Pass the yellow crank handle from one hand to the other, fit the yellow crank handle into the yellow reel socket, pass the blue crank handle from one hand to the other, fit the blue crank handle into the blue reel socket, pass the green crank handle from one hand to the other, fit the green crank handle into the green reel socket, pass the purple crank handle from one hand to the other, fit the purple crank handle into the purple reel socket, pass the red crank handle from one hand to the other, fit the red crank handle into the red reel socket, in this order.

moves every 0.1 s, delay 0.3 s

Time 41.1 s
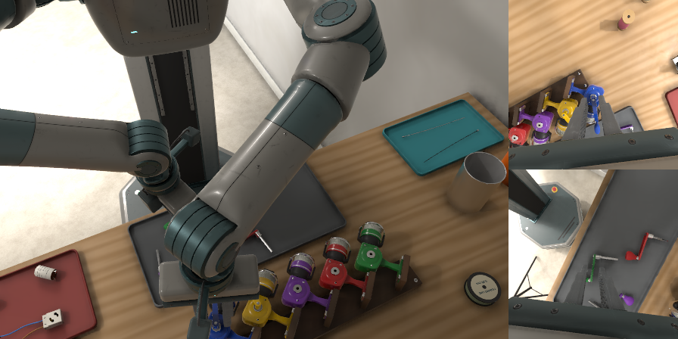C553 R465705369510599510569500428024e381603352 L484682315499600500401499490024e530600386

hold
R500500501500500500476
L500498502
hold
hold
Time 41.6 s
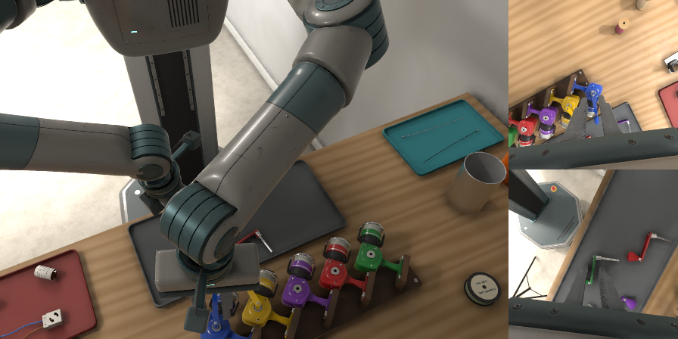C553 R465706369510599510569500428010e381604352 L484678315499600500401499490024e530598386

L501499501499500500512
L501499501
hold
L500499502500500500500
hold
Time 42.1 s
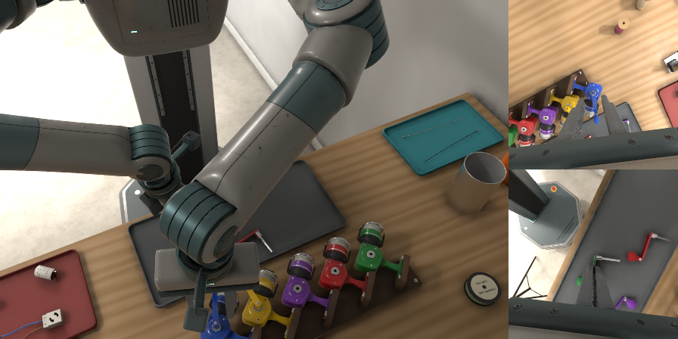C553 R465706369510599510569500427003e381604352 L484678315499600499401499490036e530597387

L500499501
hold
hold
hold
R501493502 L503495505499497500500
R501487502 L506490509497493501500
